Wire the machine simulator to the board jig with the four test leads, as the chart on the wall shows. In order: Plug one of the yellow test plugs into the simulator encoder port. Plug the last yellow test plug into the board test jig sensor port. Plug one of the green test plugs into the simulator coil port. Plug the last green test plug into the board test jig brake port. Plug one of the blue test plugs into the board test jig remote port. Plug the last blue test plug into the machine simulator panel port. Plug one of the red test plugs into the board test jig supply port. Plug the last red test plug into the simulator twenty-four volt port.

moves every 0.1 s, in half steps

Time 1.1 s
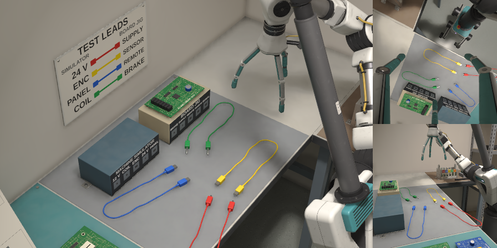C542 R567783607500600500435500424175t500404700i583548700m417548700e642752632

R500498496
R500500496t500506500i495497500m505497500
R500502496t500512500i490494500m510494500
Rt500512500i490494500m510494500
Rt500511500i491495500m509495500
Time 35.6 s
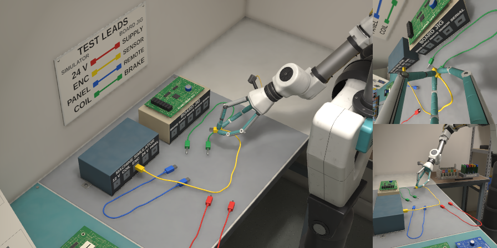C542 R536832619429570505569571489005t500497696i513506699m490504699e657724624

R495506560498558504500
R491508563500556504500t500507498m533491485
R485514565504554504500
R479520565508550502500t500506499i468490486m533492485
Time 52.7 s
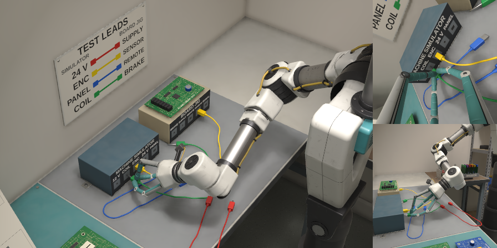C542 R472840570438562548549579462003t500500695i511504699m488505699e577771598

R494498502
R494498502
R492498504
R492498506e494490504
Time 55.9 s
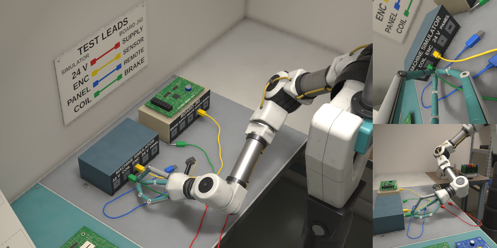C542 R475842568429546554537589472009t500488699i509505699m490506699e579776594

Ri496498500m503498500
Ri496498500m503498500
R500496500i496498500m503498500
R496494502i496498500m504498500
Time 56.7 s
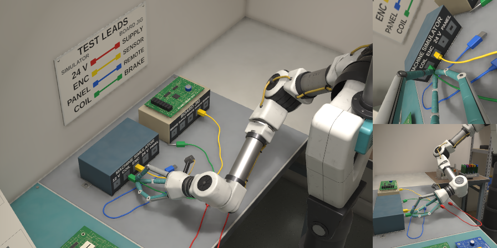C542 R474842569430547553538588472002t500490699i505504701m494504701e579776594

R485494515m506495499
R481494517t500504499i489493495m510493495
R479494519t500514495i475484487m523485487
R479492519t500525488i461476475m537477476
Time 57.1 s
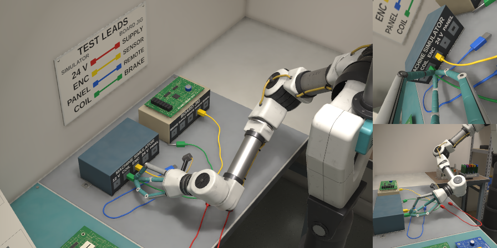C542 R472841570429547553538588472000t500494697i504504700m497503699e578775595

R481492519t500525488i460475475m538477476
R481492517t500519492i466478481m531481482
R481490517t500515494i471480484m527483485
Rt500516494i469480483m528482484
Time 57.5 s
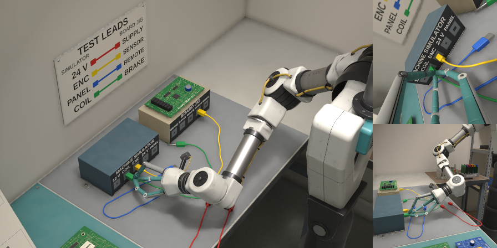C542 R471841571430547553538588472000t500496696i504505700m497504699e578774595

Rt500499501i491492496m507494497
Rt500511496i476483487m523485488
Rt500522489i461474475m537476476
Rt500525487i458471471m542473472
R488494511
R496496504m541473473
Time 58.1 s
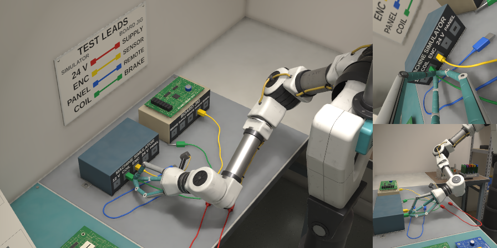C542 R471841571430547553538588472000t500497695i503506699m496505699e578774595

R500498498t500519491i465476478m534477479
R504500494t500504498i486488491m515489491
R506498492t500489503i507500499m494501499
R508496492t500493505i506500501m495501500
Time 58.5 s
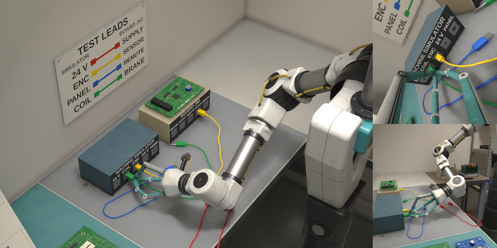C542 R472842571430547554537588472002t500493696i505505698m493506699e578775595

R518482495500498500500t500486505i512503501m489504500e507488516
R530462505498496498500t500483503i513506501m486506500
R548452532494488490500t500490500i509505500m491505500
R567450561489476484500t500497499i504503500m497502500
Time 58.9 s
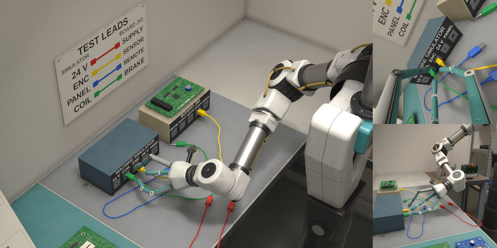C542 R477836573429550549542586472032t500477700i519510699m480511699e582771600

R576454584489470479500m501500500
R581464594487466477500t500501500
R577474598489466475500e627382594
R575482601489466475500e624378576
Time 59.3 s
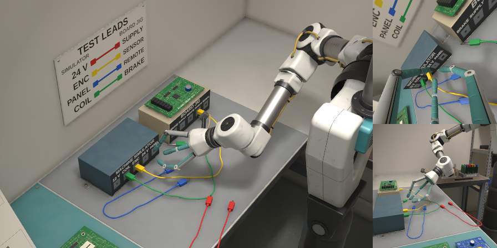C542 R491831590429564530559577477030t500478699i519511699m481511699e603753621

R573490601491464472500
R571498603491464472500
R567510603493464472500
R563524599493464472500e559428515
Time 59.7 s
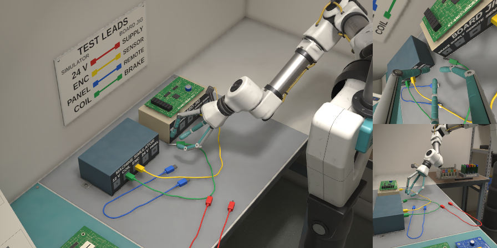C542 R504833608436576512575565488030t500478700i519511699m481511699e621734629

R548534578495472476500e538464506
R530540551497482486500e518492501
R515532521e506502500
Re502502500
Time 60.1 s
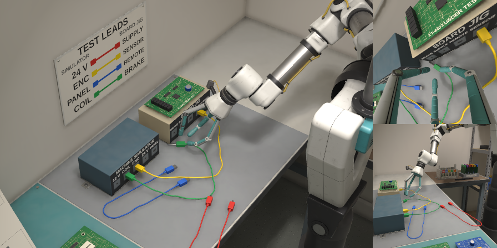C542 R510840616442581504581558495030t500478700i519511699m481511699e625729630

R502504500502500498500
hold
hold
R486514505500490498500
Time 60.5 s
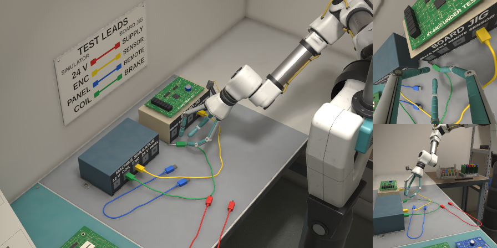C542 R510840617442582504582558496030t500478700i519511699m481511699e625729630

R475528513498482498500
R473534513498482500500
R482528507500488500500t500503500i498499500m502499500
R494520498t500505500i496498500m504498500
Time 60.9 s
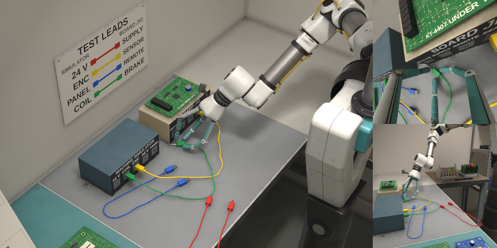C542 R506846618443582498582557503028t500480700i518510699m482510699e618730630

R498512498t500505500i496498500m504498500
R500506498t500505500i496498500m504498500
R500502498t500505500i496497500m504498500
Rt500505500i496497500m504498500
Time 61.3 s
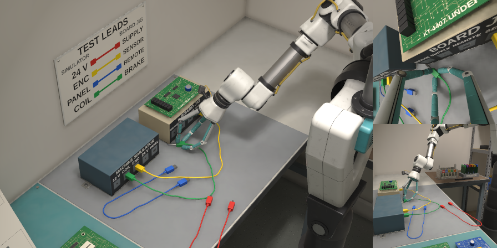C542 R506848618443582498582557504016t500487700i513507700m486508700e617731630

Rt500505500i499500500m500500501
Rt500501499i498499499m502499499
Rt500508497i487493495m513493495
Rt500506498i489494496m511494496
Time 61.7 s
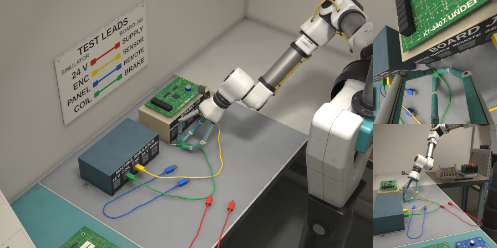C542 R506848618443582498582557504012t500490699i512506699m488506699e617731630

Rt500506498i489495496m511495496
Rt500506498i488495496m512496496
Rt500507497i486494495m514495495
Rt500508497i484494494m516494494
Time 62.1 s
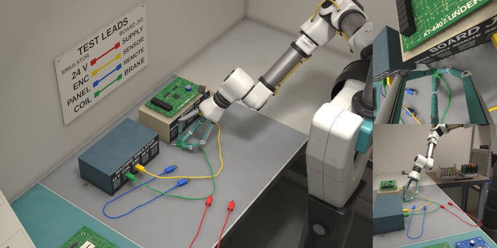C542 R506848618443582498582557504010t500492698i512506699m488506699e618731630

Rt500508497i483493493m517494493
Rt500508498i481492493m519493493
R502496496t500509497i480492492m520493492
R506482494t500509497i478492491m522492491
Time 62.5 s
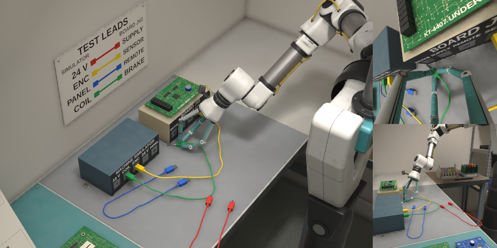C542 R506847618443582498582557504008t500494697i512505699m488505699e618731630

R513464487500502500500t500510496i477491490m523492490
R529436473500514504500t500509497i475490489m525491489
R544418462500526510500t500509497i473490488m527491488
R548426456501542514500t500509497i471490488m528490488
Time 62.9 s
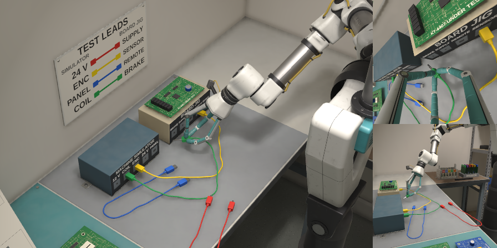C542 R511837614440580504580560495007t500496696i512505699m489506699e626729630

R542446462503552518500t500510496i470489486m530490486
R529474469505556520500t500511496i468489486m531489486
R517494477507558522500
R501516488509558522500t500509497m532490486
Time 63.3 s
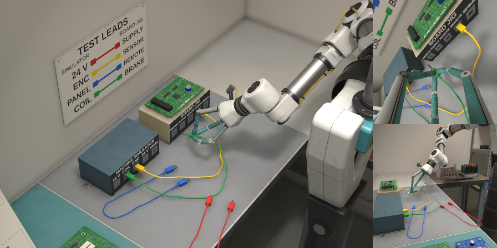C542 R516832611437572528567569472006t500497696i511505699m489506699e635738627

R488534497509556520500i468490486
R474542509509540514500m531491486
R471540515506524508500t500508497i468491486
R479526513
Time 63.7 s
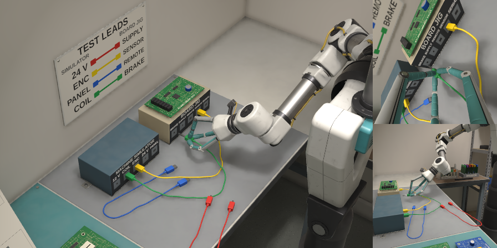C542 R512839614440566545553575461006t500497696i511506699m489506699e626751623

R490512506
Rt500507498i468491486m531491486
Rt500506498i468492486
Rm531492486
Rm532492486
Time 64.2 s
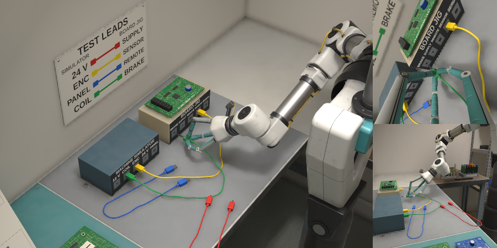C542 R512840615440566545553575461006t500497696i511506699m489506699e624752623

R498498498498502504500t500505499
R496498500498504506500
R494498502t500504499i467492485
R492498504m532492486
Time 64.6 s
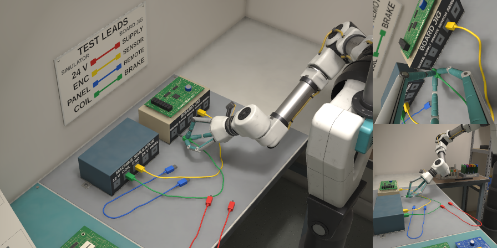C542 R511840615439565546550576459006t500497697i511506699m489507699e624753622

R490498504i467493485
R490496506t500504499
R490496504t500503499m533493486
R490496504i466493485
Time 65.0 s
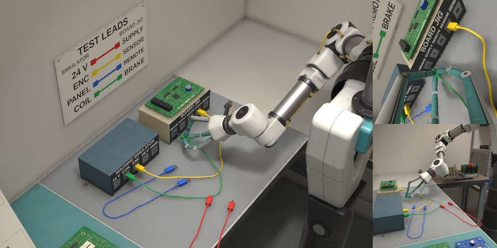C542 R509840617439565546550576459006t500497697i511506699m489507699e624753623

R490496504
R492496504
R494498502
R494498502t500502500
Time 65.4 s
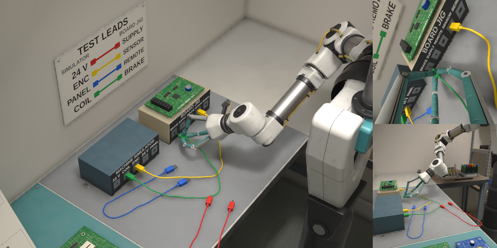C542 R508840618439565546550576459007t500497697i511506699m489507699e623753623

R494498502
R492496502
R492496504m533492485
R490496504
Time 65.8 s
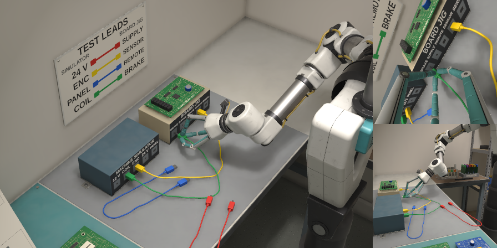C542 R507840618439565546550576459007t500497697i511507699m489507699e622753623

R490496506
R490496506
R492498506
R492496504
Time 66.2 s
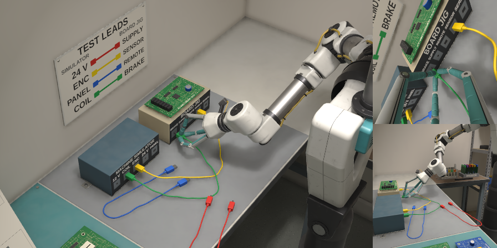C542 R506840619439565546550576459007t500497697i511507699m489508699e621753623

R490496506
R488496507
R488496509
R500498498
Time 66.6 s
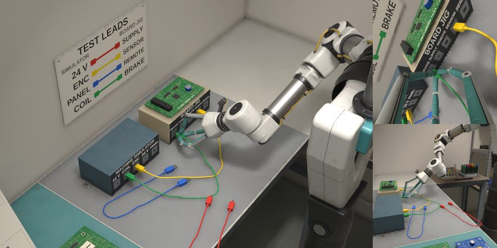C542 R505840620439565545550576459007t500498697i511508699m489509699e621753623

R502498498
hold
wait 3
R498498500i479494492m520494492
R498498502t500501500i496499499m504499499
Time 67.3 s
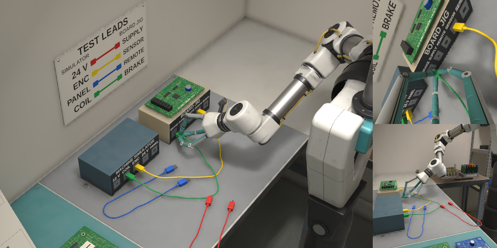C542 R505840620439565546550576459008t500498697i512508699m488508699e621753623

Rt500499500i501500500m499500500
Rt500498500i501501500m499501500
R500498500t500497500i501501500m499501500
R504500494502500502500t500497500i501501500m499501500
